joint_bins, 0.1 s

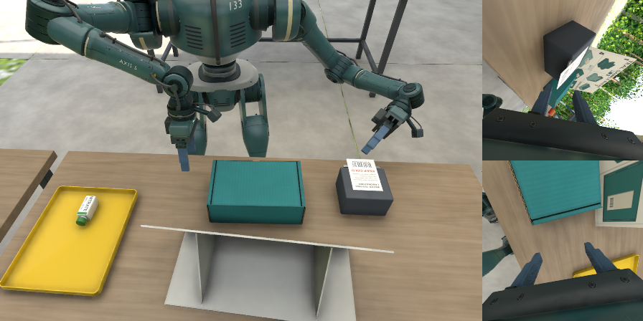R joints 115 27 -121 112 91 -64 -1, 440 -99 133, 21 -2 -98, 97 -12 21, 82. L joints -7 40 31 92 104 -81 38, 425 411 100, 58 -73 -38, 47 -8 88, 40. Torso joints 355. Base. Camera 1037 6 731, -69 4 -72, 9 100 -3

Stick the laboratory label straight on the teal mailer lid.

129 128 129 128 130 127 127 190 130 128 126 129 127 130 130 93 125 128 128 128
